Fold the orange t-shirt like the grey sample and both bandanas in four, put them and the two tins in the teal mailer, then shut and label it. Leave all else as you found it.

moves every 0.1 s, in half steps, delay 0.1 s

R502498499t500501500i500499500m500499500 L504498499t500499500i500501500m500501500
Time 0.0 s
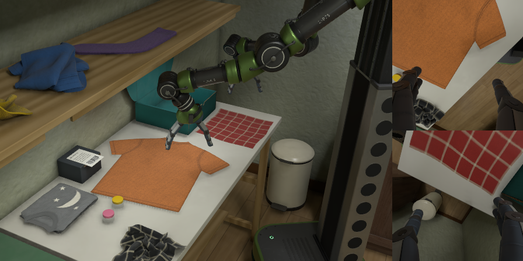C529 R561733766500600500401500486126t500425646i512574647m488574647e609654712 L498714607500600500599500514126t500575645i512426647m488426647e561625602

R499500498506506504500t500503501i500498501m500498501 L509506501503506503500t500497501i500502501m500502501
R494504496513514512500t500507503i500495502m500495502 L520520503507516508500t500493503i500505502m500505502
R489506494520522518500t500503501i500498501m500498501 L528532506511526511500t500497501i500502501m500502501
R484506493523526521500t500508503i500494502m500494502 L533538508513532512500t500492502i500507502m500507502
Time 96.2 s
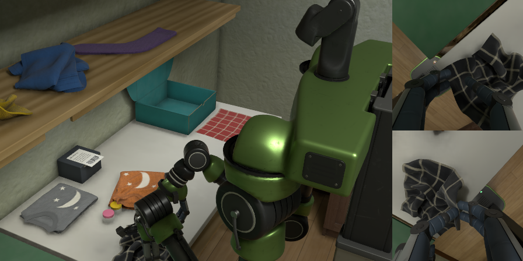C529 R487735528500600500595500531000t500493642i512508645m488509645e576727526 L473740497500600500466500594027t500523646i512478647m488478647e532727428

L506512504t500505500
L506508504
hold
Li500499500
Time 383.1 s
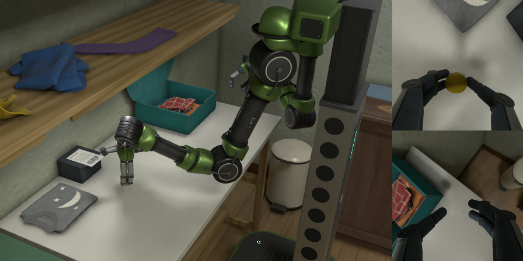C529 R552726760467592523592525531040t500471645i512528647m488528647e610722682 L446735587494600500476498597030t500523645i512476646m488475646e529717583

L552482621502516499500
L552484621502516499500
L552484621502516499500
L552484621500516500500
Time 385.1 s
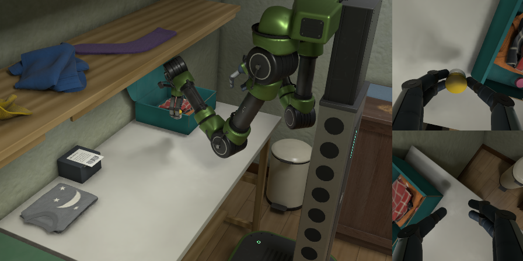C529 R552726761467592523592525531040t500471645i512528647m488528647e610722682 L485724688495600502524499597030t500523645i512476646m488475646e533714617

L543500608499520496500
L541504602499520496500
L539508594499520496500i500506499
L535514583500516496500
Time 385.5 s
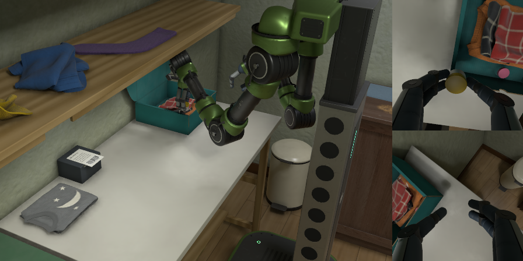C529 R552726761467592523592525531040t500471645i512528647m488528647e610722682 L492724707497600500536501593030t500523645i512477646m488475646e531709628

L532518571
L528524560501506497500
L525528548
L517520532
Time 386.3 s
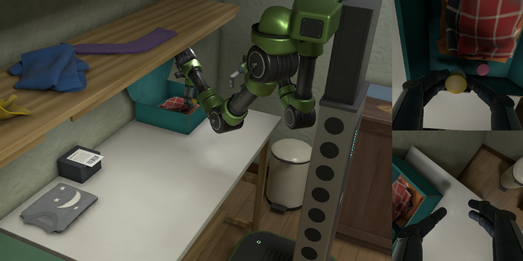C529 R552726761467592523592525531040t500471645i512528647m488528647e610722682 L499730724500600500543500590030t500523645i512477646m488475646e532703638

hold
hold
hold
L500498496
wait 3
L501518497
L499538498
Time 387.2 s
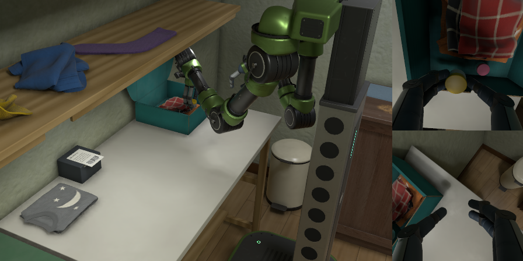C529 R552726761467592523592525531040t500471645i512528647m488528647e610722682 L499730724500600500543500590030t500523645i512477646m488475646e532704637

L499554498
L499558498
L500558496
L501556497
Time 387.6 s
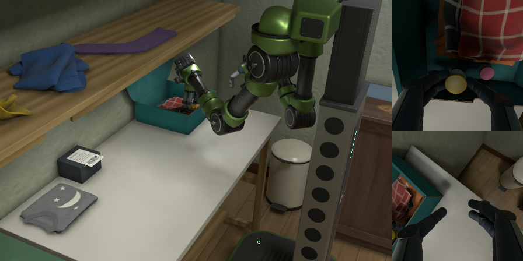C529 R552726761467592523592525531040t500471645i512528647m488528647e610722682 L499737724500600500543500590030t500523645i512477646m488475646e532705636

L501548497
L501540497
L501532497
L501528497
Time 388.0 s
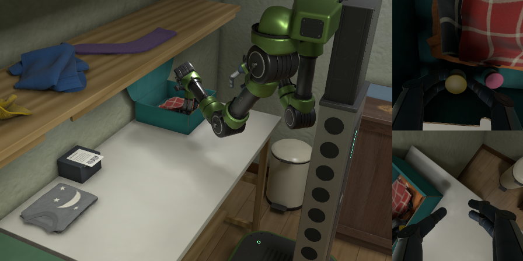C529 R552726761467592523592525531040t500471645i512528647m488528647e610722682 L499745724500600500543500590030t500523645i512477646m488475646e533706634

L499522498
L499514498
L499510498
L501508497
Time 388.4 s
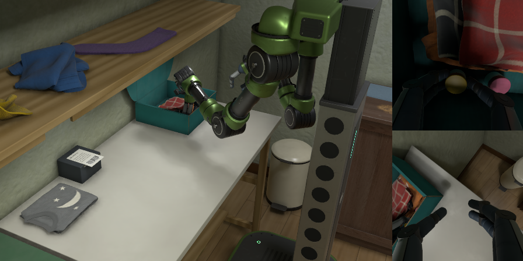C529 R552726761467592523592525531040t500471645i512528647m488528647e610722682 L499750724500600500543500590030t500523645i512477646m488475646e534706634

hold
hold
hold
Lt500493498i500504499m500508498
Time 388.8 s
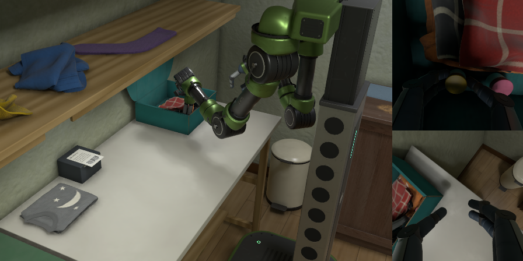C529 R552726761467592523592525531040t500471645i512528647m488528647e610722682 L499751724500600500543500590030t500523645i512477646m488475646e534707634

Lt500498500i500501500m500503500
Lt500501500i500499500m500499500
Lt500502500i500498500m500498500
Li500498500m500498500
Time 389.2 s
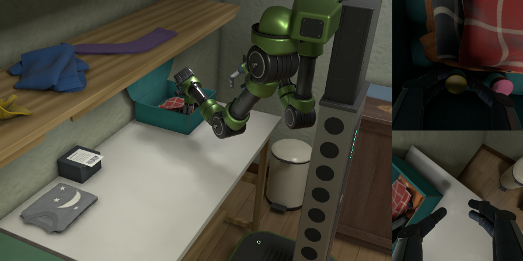C529 R552726761467592523592525531040t500471645i512528647m488528647e610722682 L499751724500600500543500590032t500525645i512476646m488474647e534707634

hold
Lt500503500i500496500m500497500
Lt500506500i500495500m500495500
Li500495500m500497500
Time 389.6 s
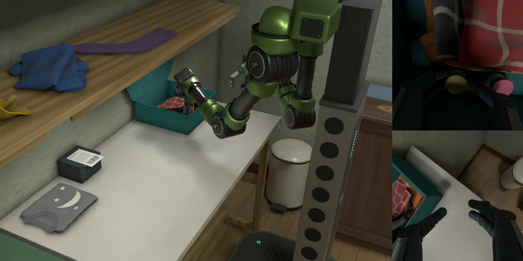C529 R552726761467592523592525531040t500471645i512528647m488528647e610722682 L499752724500600500543500590037t500527645i512473646m488471647e534707634

hold
Lt500504500i500496500m500498500
hold
hold
hold
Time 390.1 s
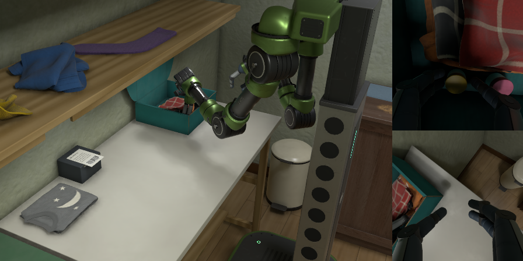C529 R552726761467592523592525531040t500471645i512528647m488528647e610722682 L499752724500600500543500590048t500533645i512468646m488468647e534707634

L501496497
L501486497
L501474497
L499464498
L499456498
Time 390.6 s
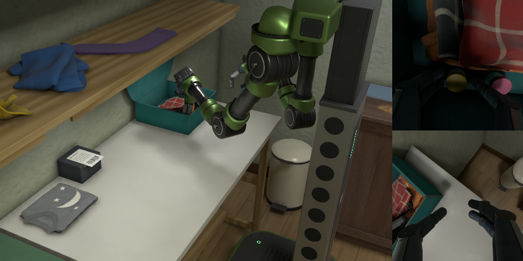C529 R552726761467592523592525531040t500471645i512528647m488528647e610722682 L499750724500600500543500590049t500534645i512467646m488468647e534707634

L499434498
L500410496
L500390496
L500390494
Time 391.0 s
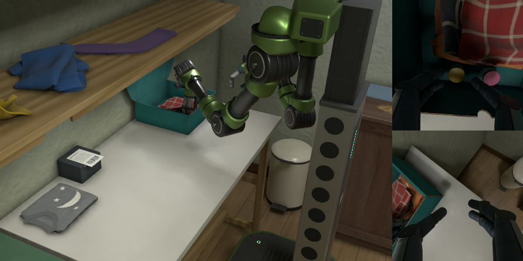C529 R552726761467592523592525531040t500471645i512528647m488528647e610722682 L499740724500600500543500590049t500534645i512467646m488468647e533705635

L500418496
hold
L501484497
hold
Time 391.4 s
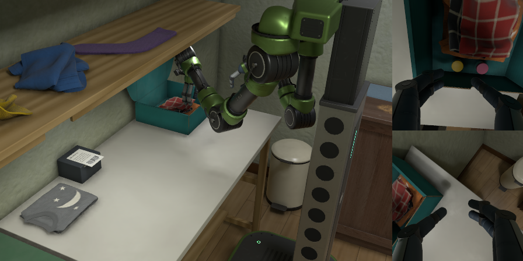C529 R552726761467592523592525531040t500471645i512528647m488528647e610722682 L498726724500600500543500590049t500534645i512467646m488468647e531703638

hold
hold
L518512523500510500500
L532528548500518500500
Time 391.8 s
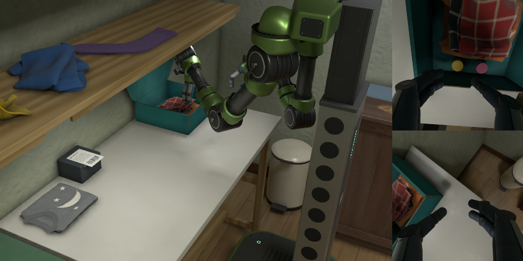C529 R552726761467592523592525531040t500471645i512528647m488528647e610722682 L499726724500600500543500590049t500534645i512467646m488468647e531703638

L535540551500520500500
L527544536502516499500
L521544522502512499500
L518542512502510499500
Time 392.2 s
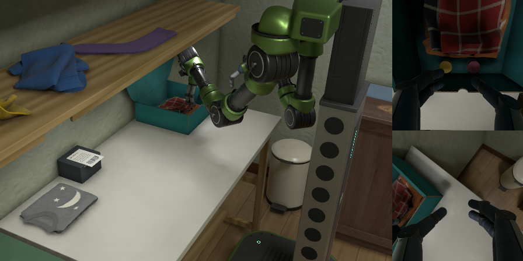C529 R552726761467592523592525531040t500471645i512528647m488528647e610722682 L503732731500600500552500585049t500534645i512467646m488468647e532700642

L517532504
L518520497
L520508492
L520502490
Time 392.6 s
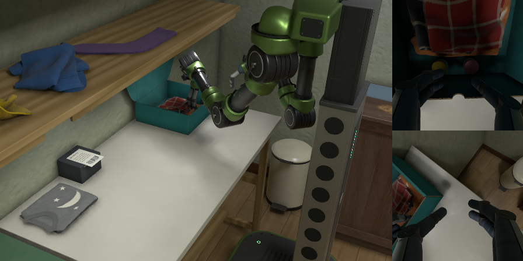C529 R552726761467592523592525531040t500471645i512528647m488528647e610722682 L506737733500600500555500583049t500534645i512467646m488468647e533701642

L519498488
L519498488
L521498487
L521498487t500500501
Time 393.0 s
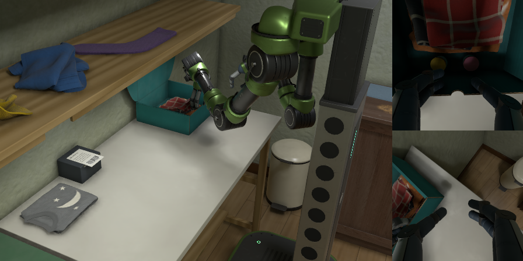C529 R552726761467592523592525531040t500471645i512528647m488528647e610722682 L509737731500600500555500583049t500534645i512467646m488468647e535703641

L523498487
L523498487m500499500
L523500487
L519498488
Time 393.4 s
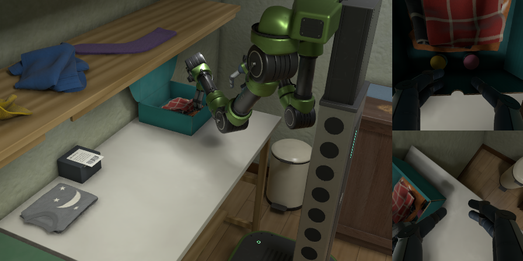C529 R552726761467592523592525531040t500471645i512528647m488528647e610722682 L513737730500600500555500583050t500534646i512467646m488467647e537704639

L514498492t500501500
L509498494
hold
hold
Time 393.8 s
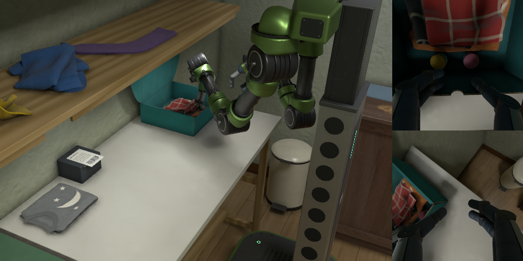C529 R552726761467592523592525531040t500471645i512528647m488528647e610722682 L515737729500600500555500583050t500534646i512467646m488467647e538705638

hold
Lt500500499
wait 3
L496492500t500501500
L492484501501500502500t500502500i500499500m500499500
L489468500502496506500
L491452495506492510500i500498500m500498500
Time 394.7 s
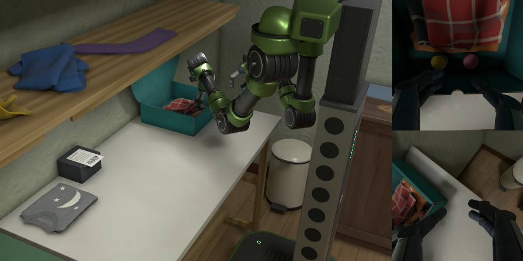C529 R552726761467592523592525531040t500471645i512528647m488528647e610722682 L514736729500600500555500583051t500535645i512467646m488466647e538705638

L494442491508490514500
L498440490508490514500m500499500
L499456492506492510500
hold
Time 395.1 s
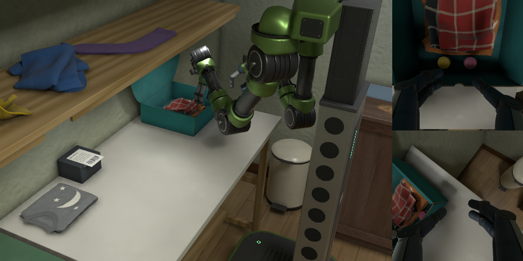C529 R552726761467592523592525531040t500471645i512528647m488528647e610722682 L513727728492600504551501586053t500536645i512465646m488465647e539706638

hold
L501496497
hold
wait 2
R499498496 L499498496
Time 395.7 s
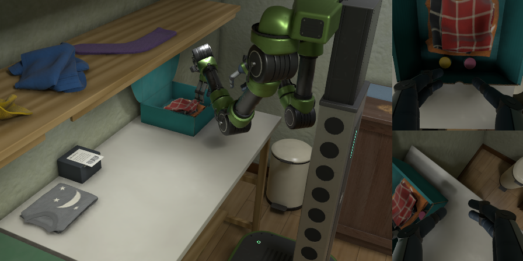C529 R552726761467592523592525531040t500471645i512528647m488528647e610722682 L513725728491599505549500587053t500536645i512465646m488465647e539706637

R496498495 L496498495 B499498500
R493498494 L493498494 B498497500
R493498494 L493498494 B497496500
R493498492 L493498492 B497496500
R489498489 L487500490 B497495500
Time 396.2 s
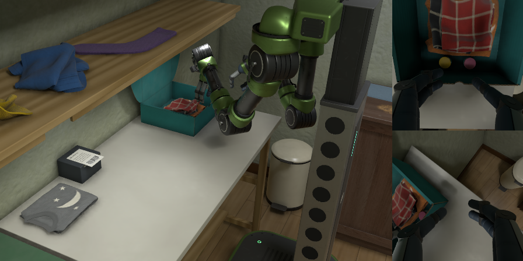C529 R552726761467592523592525531040t500471645i512528647m488528647e611722683 L512725728491599505549500587053t500536645i512465646m488465647e540706638

R485498489 L485500489 B496494500
R482498488 L482500488 B495493501
R482498488 L482498488 B495493501
R481498486 L481498486 B495492500
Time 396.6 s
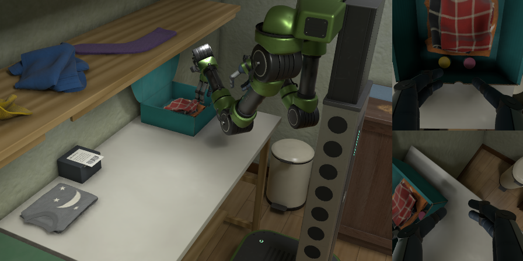C529 R552726761467592523592525531040t500471645i512528647m488528647e614722684 L513726728491599505549500587053t500536645i512465646m488465647e542706639

R479498485 L477498485 B494491500
R476498484 L475498486 B493490500
R474498484 L474498484 B493490501
R474498482 L474498482 B493490501
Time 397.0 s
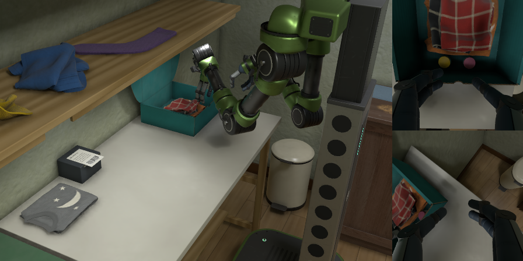C529 R552726761467592523592525531040t500471645i512528647m488528647e619722686 L513726728491599505549500587053t500536645i512465646m488465647e544706640

R471498481 L471498481 B492489500
R468498480 L468498480 B492488500
R468498480 L468498480 B492488501
R468498480 L468498480 B492487501
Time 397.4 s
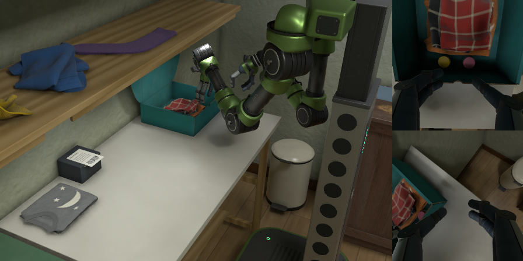C529 R553726761467592523592525531040t500471645i512528647m488528647e624722689 L513725728491599505549500587053t500536645i512465646m488465647e547706642

R466500479 L466498479 B491487500
R465498477 L465498477 B491486500
R465498477 L465498477 B490486501
R465498477 L463498476 B490486501
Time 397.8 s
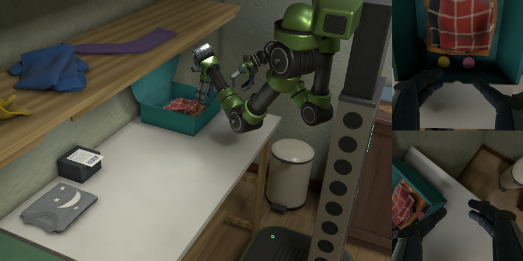C529 R553726761467592523592525531040t500471645i512528647m488528647e630722693 L514725729491599505549500587053t500536645i512465646m488465647e551706644

R463498478 L463498478 B490486500
R463498476 L463498476 B491486500
R463498476 L463500478 B491486501
R463500476 L463500478 B491486501
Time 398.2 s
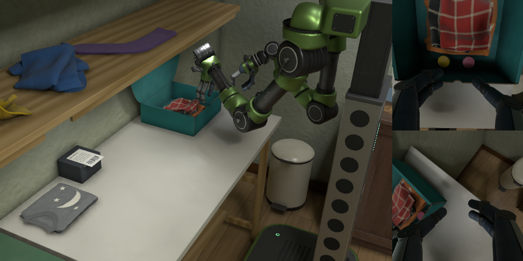C529 R553726762467592523592525532040t500471645i512528647m488528647e637722698 L514725729491599505549500587053t500536645i512465646m488465647e555706646

R463498476 L463498476 B490486501
R465498477 L463498476 B490486500
R465498477501502502500 L463498476 B490486500
R465498477 L463498478500502500500 B491486501
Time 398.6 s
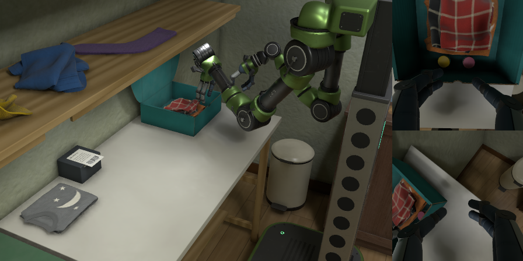C529 R553726761467592523591525532040t500471645i512528647m488528647e642722703 L514725729491599505548500587053t500536645i512465646m488465647e559706648

R463498478 L463498478 B491486501
R463498478 L464498480 B491487501
R466498479 L466500479 B491487500
R468498478 L468498478 B492488500
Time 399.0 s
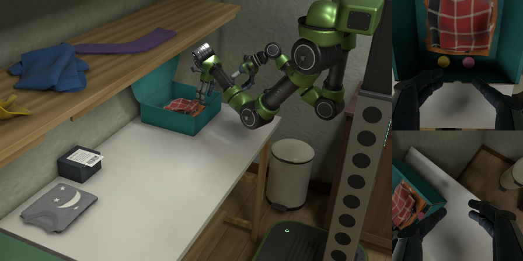C529 R553726762467591523592525531040t500471645i512528647m488528647e647722708 L513726729491599505549500587053t500536645i512465646m488465647e562705651

R468498480 L470498479 B492488500
R468498480 L471498481 B492489501
R470498479 L471498481 B492489501
R473498481 L474498482 B493489501
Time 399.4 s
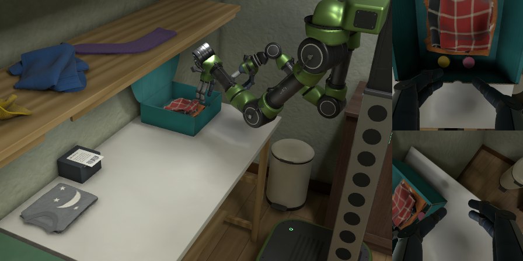C529 R553726762467591524592525531040t500471645i512528647m488528647e650722713 L514725729491599505549500587053t500536645i512465646m488465647e565704653

R476498482 L474498482 B494490500
R477498485 L474500484 B494491500
R477498485 L477500485 B494492500
R480498487 L479498485 B495492501
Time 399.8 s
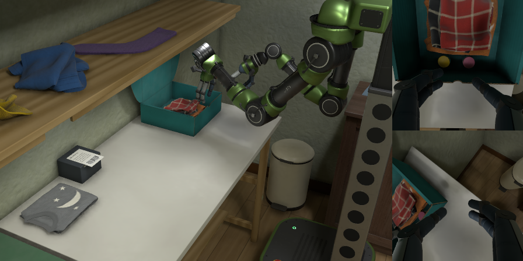C529 R553726761467591523592525531040t500471645i512528647m488528647e652722717 L513725729491599505549500587053t500536645i512465646m488465647e567703655

R481498486 L481498486 B495493500
R485498489 L483498490 B495494500
R486498491 L486498491 B496495500
R487498490 L490498491 B497495500
